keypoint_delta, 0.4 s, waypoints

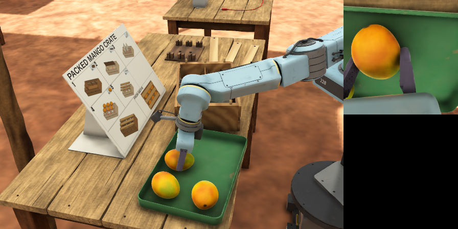R -1 666 840, -21 98 1, 9 1 100, 64. Camera 708, -2 54 84, 100 4 0

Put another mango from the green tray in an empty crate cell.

R502465507506501503496500495
